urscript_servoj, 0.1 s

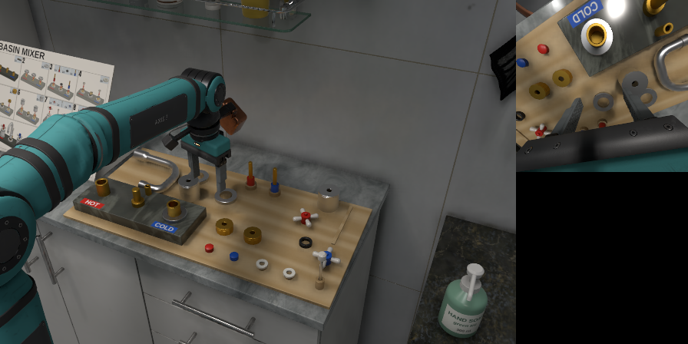R joints 13 -3 105 0 78 16, 606 -121 91, 0 0 -100, 48 88 0, 72. Base. Camera -285 -425 779, 80 17 -58, 20 -98 -1
servoj([0.2204, -0.0569, 1.8374, 0.0042, 1.3621, 0.2756])
rq_move(88)
set_base([0.000, 0.000, 0.0000])

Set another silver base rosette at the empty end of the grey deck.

servoj([0.2500, 0.0079, 1.7960, 0.0013, 1.3352, 0.2470])
